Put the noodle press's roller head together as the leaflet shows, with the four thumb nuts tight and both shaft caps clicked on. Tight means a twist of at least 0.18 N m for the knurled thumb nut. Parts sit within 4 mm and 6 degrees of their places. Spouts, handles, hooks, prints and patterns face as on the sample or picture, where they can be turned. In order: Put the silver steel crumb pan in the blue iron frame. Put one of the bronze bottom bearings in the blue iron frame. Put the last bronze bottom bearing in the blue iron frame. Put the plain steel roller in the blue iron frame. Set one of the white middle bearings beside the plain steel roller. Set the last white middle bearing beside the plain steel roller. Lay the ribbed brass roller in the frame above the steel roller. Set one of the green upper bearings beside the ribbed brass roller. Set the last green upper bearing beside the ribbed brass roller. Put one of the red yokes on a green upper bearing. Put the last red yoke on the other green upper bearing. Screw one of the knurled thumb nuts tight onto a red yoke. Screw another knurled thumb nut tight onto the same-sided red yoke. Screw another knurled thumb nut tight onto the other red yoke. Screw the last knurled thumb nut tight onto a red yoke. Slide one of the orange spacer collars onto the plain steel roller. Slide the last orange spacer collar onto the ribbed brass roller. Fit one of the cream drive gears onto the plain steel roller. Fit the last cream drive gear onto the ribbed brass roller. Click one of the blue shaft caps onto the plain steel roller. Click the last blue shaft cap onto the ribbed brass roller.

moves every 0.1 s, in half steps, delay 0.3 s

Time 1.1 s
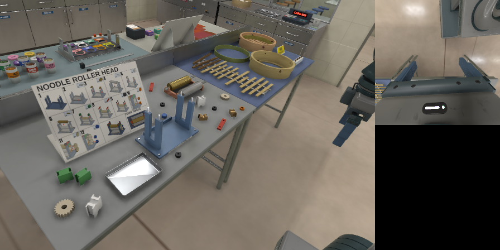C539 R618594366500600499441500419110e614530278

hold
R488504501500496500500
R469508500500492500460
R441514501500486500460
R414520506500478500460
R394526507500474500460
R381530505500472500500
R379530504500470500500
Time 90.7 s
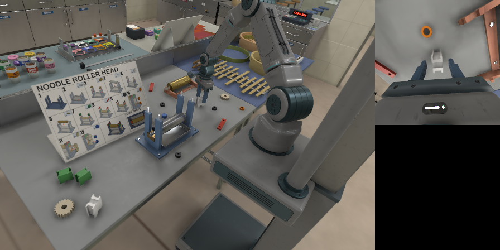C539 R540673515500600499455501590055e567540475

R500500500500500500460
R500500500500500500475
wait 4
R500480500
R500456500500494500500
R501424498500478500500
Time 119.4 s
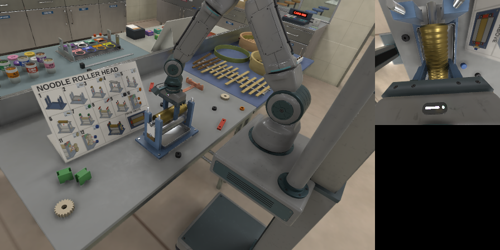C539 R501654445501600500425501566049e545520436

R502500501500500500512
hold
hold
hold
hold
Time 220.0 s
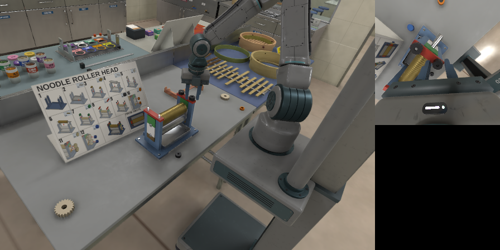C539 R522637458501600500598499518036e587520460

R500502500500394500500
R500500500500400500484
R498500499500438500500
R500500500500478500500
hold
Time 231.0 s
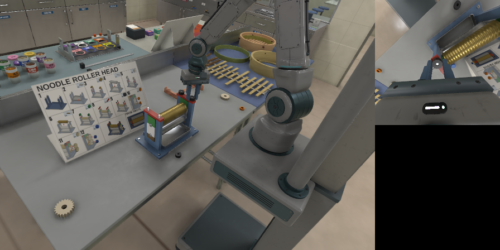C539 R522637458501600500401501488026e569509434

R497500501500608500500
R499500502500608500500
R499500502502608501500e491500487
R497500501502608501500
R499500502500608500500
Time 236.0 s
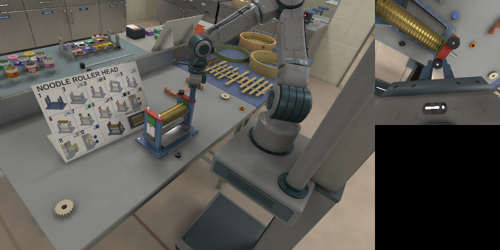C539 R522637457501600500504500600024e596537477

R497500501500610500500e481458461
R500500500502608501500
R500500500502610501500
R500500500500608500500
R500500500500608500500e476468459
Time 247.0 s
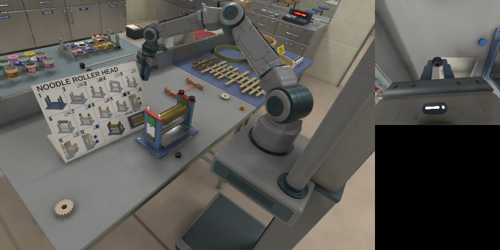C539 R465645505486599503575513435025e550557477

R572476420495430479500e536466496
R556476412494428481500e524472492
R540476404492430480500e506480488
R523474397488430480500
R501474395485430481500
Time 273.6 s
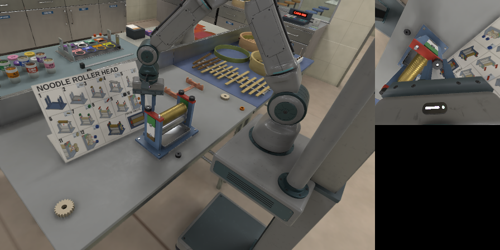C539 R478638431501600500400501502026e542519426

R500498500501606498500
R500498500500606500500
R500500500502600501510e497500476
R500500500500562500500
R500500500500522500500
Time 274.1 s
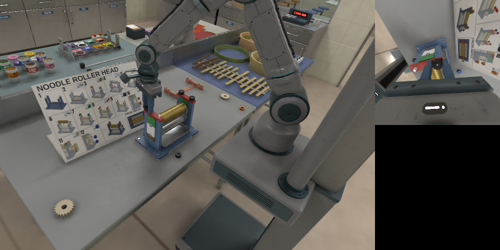C539 R478638431501600500447501585026e540518417

hold
R502500501500492500500
R502500501500456500500
R500500500500418500500
R500500500500400500500
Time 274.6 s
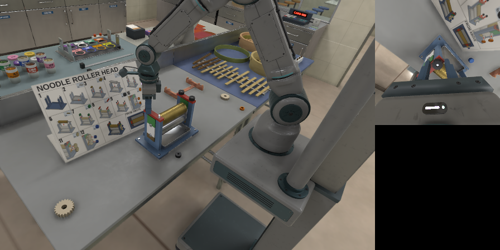C539 R478638431501600500480500598036e539518414

R500500500500396500500
R500500500500396500500
R500500500498398499500
R500500500498398499500e506504537
R500500500500396500500
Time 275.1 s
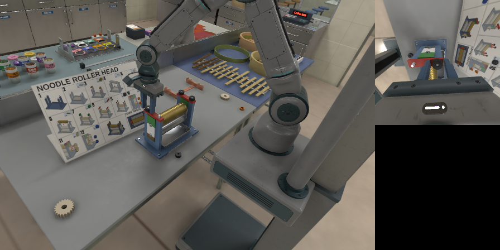C539 R478638431501600501411500546036e541518421

R502500501500396500500
R500500500500398500500
R500500500500398500500e506510537
R500500500500396500500
R502500501498396499500
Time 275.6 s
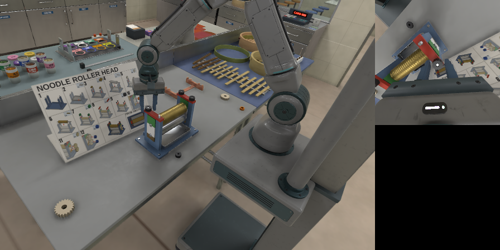C539 R478638431501600500412501452036e543520430

R500500500498398499500
R500500500500398500500
R500500500500398500500
R500500500500396500500e506518541
R500500500500396500500
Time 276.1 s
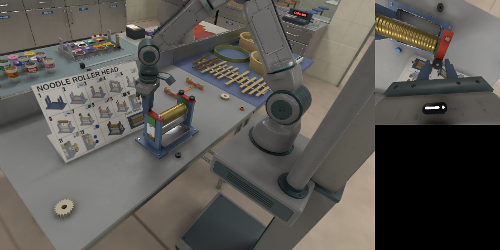C539 R478638431501600500481500402036e544522438

R500500500500398500500
R500500500500398500500
R500500500500396500500e506526541
R500500500498396499500
R500500500498398499500
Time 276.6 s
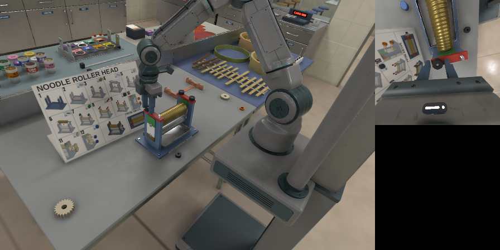C539 R478638431501600500571500430036e546526448

R500500500500398500500
R500500500500396500500
R500500500500404500500e504532536
R500500500500440500500
hold
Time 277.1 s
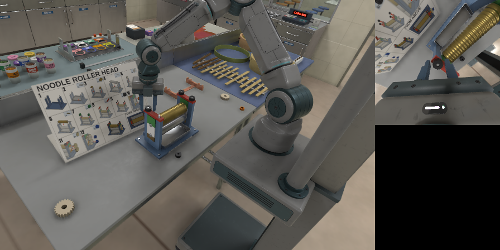C539 R478638431501600500598499520036e548534458

hold
R500500500500500500479
hold
hold
hold
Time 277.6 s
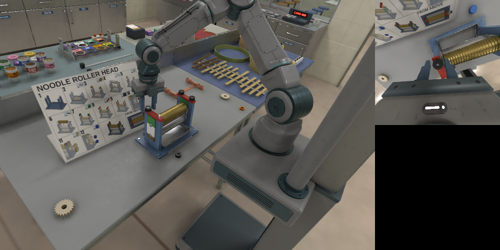C539 R478638431501600501584499554035e548538463

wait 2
R500500500500544500500
R500500500500586500500
R501500498500602500500
R500500500502604501500e495470466
R500500500502602501500
R500500500500602500500
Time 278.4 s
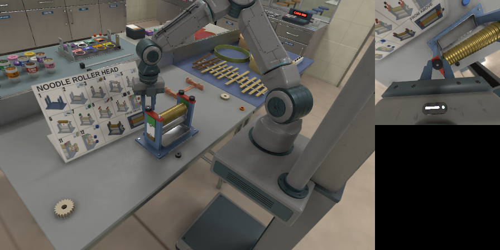C539 R478638431501600500597499526026e548535460

R500500500500604500500
R500498500500604500500
R500498500500602500500
R500500500500604500500e495484466
R500500500500604500500
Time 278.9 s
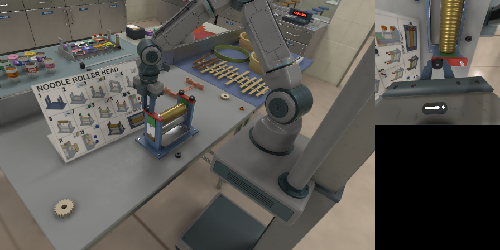C539 R478638431501600500576500435025e546527450

R500500500500602500500
R500500500501604498500
R502500501500604500500
R502500501500602500500
R503500499500602500500e495492470
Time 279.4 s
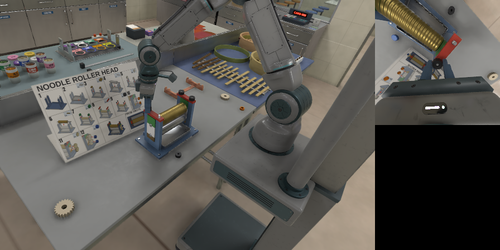C539 R478638431501600500491500400026e545523440

R500500500500604500500
R500500500500602500500
R499500502503604499500
R499500502503604499500
R500500500500602500500
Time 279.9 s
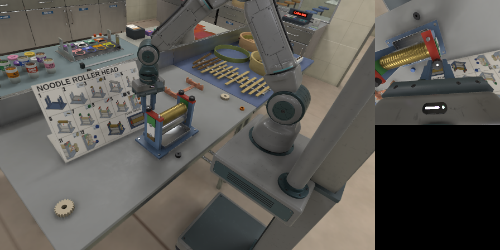C539 R478638431501600500413501450026e543520431

R500500500500596500500e496496478
R500498500500560500500
R500498500500522500500
hold
hold
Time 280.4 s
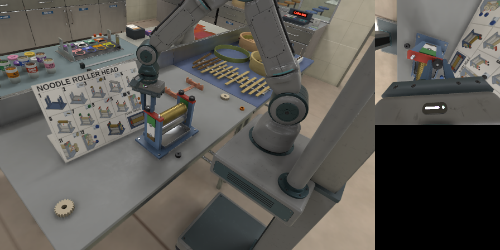C539 R478638431501600500409501541025e541518422

hold
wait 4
R499498502500540500500
R499498502500572500500
R500498500500556500500
hold
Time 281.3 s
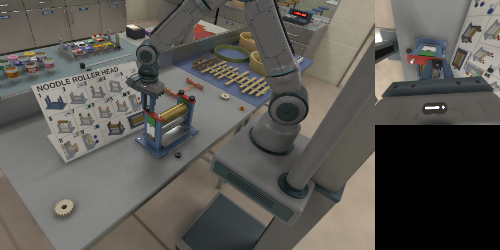C539 R478638432501600500418501558025e540518421

hold
hold
R499498502500540500500
R499498502500572500500
R498498499502554501500
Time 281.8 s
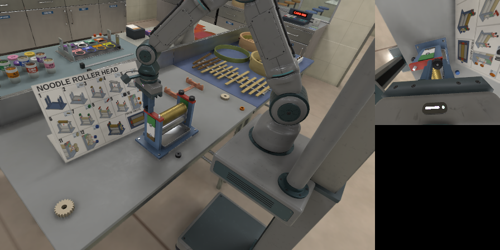C539 R478638431501600500435501576025e540518418

hold
R499498502500506500500
hold
hold
R499498502500502500511
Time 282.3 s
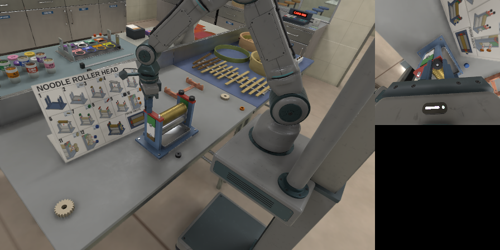C539 R478638431501600500464500593025e539518415

hold
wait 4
R503500499
hold
hold
R500500500
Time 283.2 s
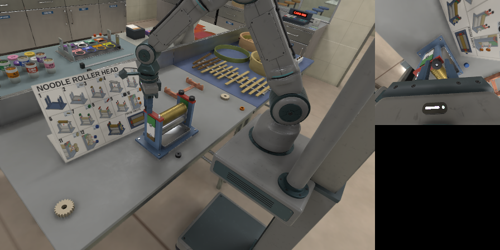C539 R478638432501600500465500594036e539518415

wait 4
R500502500
hold
hold
hold
R500482500
R502464501500496500500
R510462503500476500500
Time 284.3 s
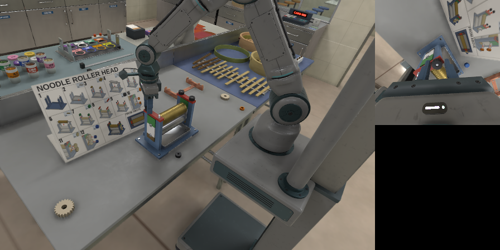C539 R478638432501600500465500594036e539518415

R520470505500452500500
R535488511500436500500
R546504515500428500500
R552516517498424499500e529490531
R552518517498424499500e528492530
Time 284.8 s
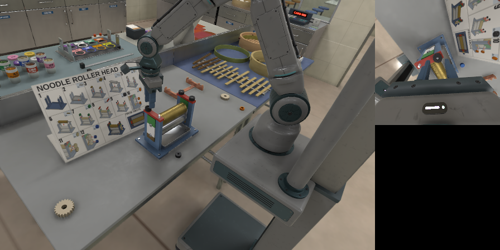C539 R481630432501600501443500582036e546514416

R552520513500424500500e526492524
R552522504500424500500
R550522494500424500500
R548524484500426500500
R543524472500426500500
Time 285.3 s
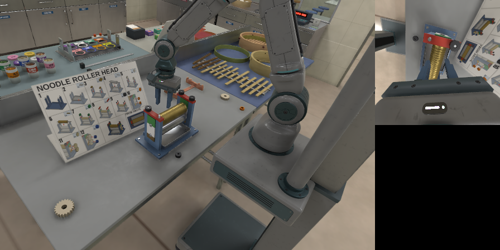C539 R494634436501600500405501531036e553512422

R536522464501424498500
R528522458501424498500
R523522454498424499500
R521526454498426499500
R519532458500426500500
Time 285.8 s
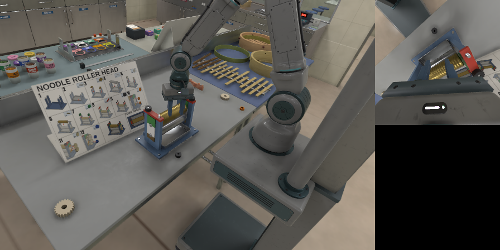C539 R506641430501600501408501461036e557510424

R514538463500424500500
R514544469498424499500e464524518
R510550480498426499500e456530520
R505554489500426500500e450534515
R502556492500426500500e448538510
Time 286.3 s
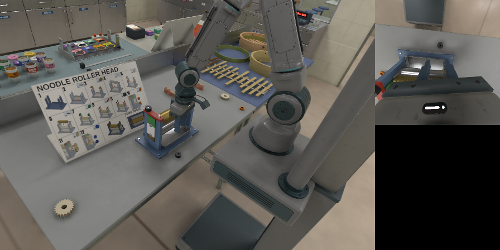C539 R512650418501600500464501407036e550514426

R502556496500426500500e450538506
R502552501500432500500
R500546500500442500500
R500536500500462500500
R500528500500480500500
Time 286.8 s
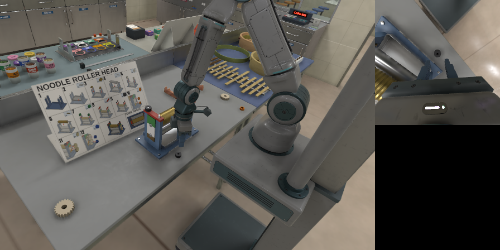C539 R513665415501600500533500406036e537524429

R502514501500492500500
R500504500
hold
hold
hold
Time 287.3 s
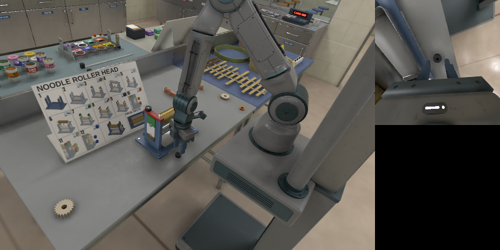C539 R513673415502600500556499417036e531528427

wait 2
R500510500501500503500
R500522500
R500532500
R499536502
R500530500
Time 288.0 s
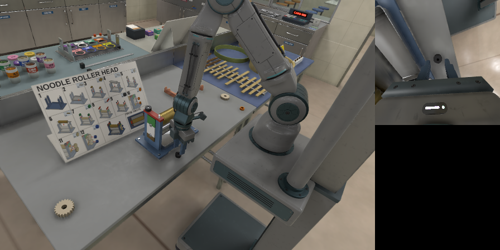C539 R513675415500600500556500417036e528530422

R498520499
hold
R501502503
hold
R501500498500500500464
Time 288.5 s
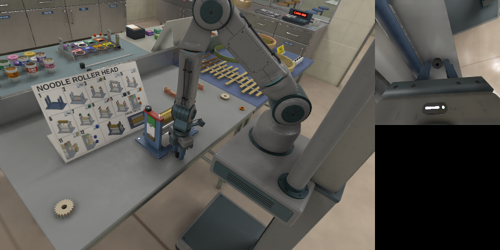C539 R513682415501600501556500417036e520535410

hold
hold
hold
hold
hold
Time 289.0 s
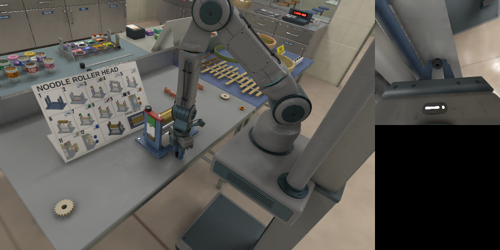C539 R513682415500600500556500417025e520535409

R500482500500496500500
R500462500500488500500e545470606
R501444503500468500500
R500434504500446500500
R500426500498430499500
R500420500498424499500
R497418510500422500500
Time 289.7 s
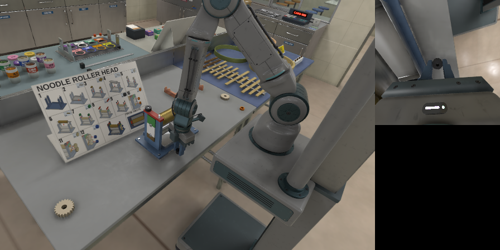C539 R513674415500600501565500424025e529530426

R494422517500420500500
R487428529498420499500
R483436543498422499500
R477444554500422500500e561510560
R470450554500420500500
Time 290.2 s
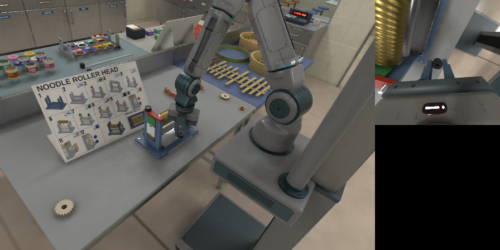C539 R512653417500600501599500485025e552520443

R457450536500420500500
R447448511500422500500
R442452482500422500500
R444460465500422500500
R451478460500426500500
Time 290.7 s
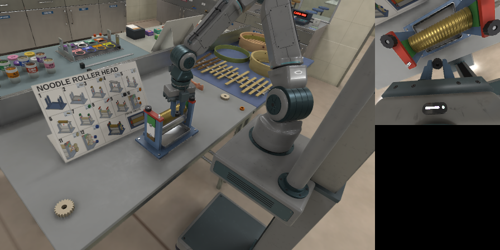C539 R505637429500600500583500556025e567523458

R460496464500436500500
R475516478500458500500
R490526493499480502500
R500520500499492502500
hold
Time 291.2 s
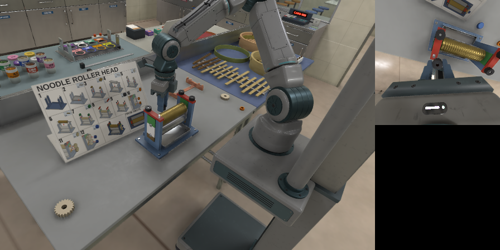C539 R491629422501600500528499596025e558531463

hold
hold
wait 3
R500504500
R500510500
R500512500
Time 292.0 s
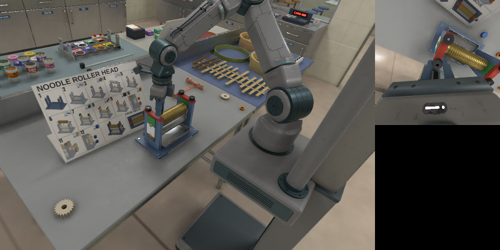C539 R490633421500600500518500598025e555534464

R500512500
R500514500
R500514500
R500510500
hold
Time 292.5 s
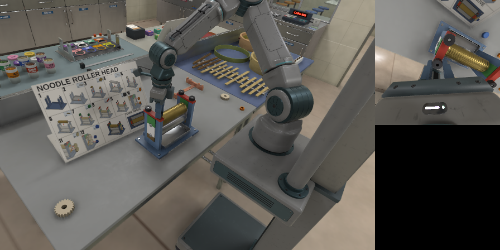C539 R490636421500600500518500598025e554535464

hold
R500502500500544500500e499490488
R500500500500590500500
R500500500500606500500
R500500500500606500500
R500500500500606500500
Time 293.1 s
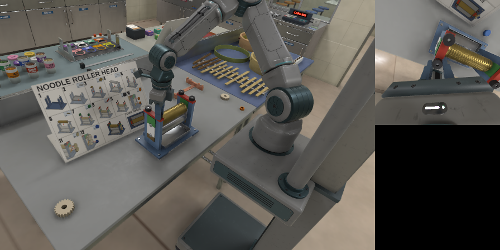C539 R490637421500600500531500595025e553535463

R500500500500606500500e496472460
R500500500500606500500
R500500500500606500500
R500500500500606500500
R500500500500604500500
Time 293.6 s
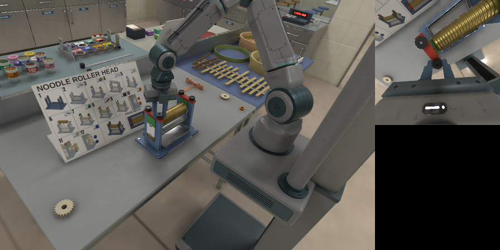C539 R490637421501600500597499525025e553525452

R499500502500604500500
R499500502500606500500
R499500502500606500500e495488466
R499500502500606500500
R499500502500606500500
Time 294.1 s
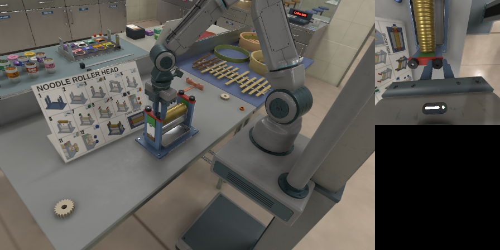C539 R490637421501600500574500432025e552518439

R499500502500606500500
R499500502500606500500
R499500502500606500500
R499500502500604500500
R499500502500604500500
